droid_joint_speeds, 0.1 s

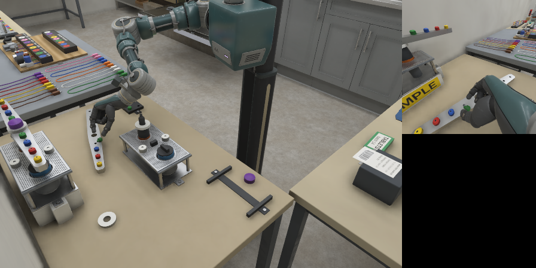R joints 81 18 -100 101 28 -89 157, 605 55 861, 50 38 -78, 60 -80 0, 14, tips 15 26 125, 16 67 125, 6 44 74, -10 40 66, -21 39 60. Torso joints 624. Base. Camera 666 937 1458, -36 -71 -60, -89 46 -1

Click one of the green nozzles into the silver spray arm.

[-0.43, -0.12, 0.27, -0.12, -0.46, -0.39, 0.20, 0.85, 0.000, 0.000, 0.000, 0.000, 0.000, 0.000, 0.000, 0.000, 0.000, 0.000, 0.000, 0.000, 0.000, 0.000, 0.000, 0.008, 0.000, 0.000, 0.00]
